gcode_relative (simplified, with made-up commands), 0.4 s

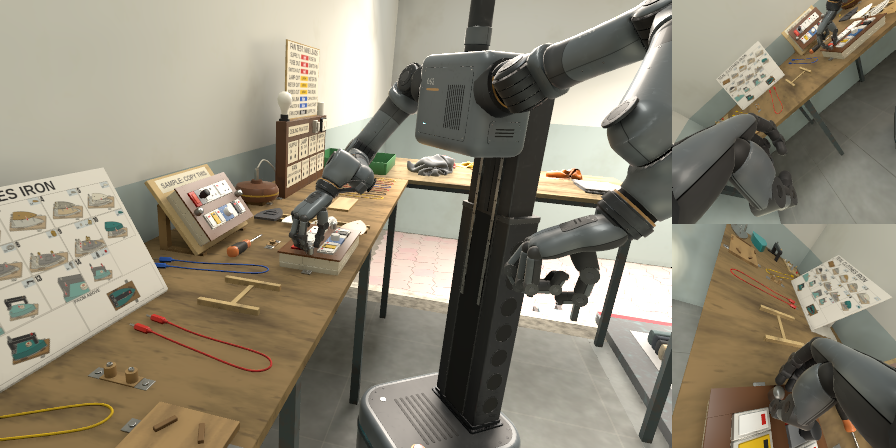R 473 -12 71, 0 -1 -100, 95 30 -1, 21, tips 17 26 123, 25 63 125, 6 63 124, -13 42 57. L 348 607 201, 0 -1 -100, -77 64 -1, 11, tips 17 -27 108, 26 -66 109, 6 -44 75, -13 -40 67. Base. Camera 817 999 463, -36 -88 -30, -93 36 6

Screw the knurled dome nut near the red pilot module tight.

T1 G91 G1 X-1.8 Y0.5 Z0.2 A-0.1 B-0.1 C45.7 S22.4
T1 M100 (thumb) -0.2 1.1 0.0
T1 M100 (index) 0.1 1.6 0.0
T1 M100 (middle) 0.0 1.7 0.0
T1 M100 (ring) 0.2 -1.6 7.5
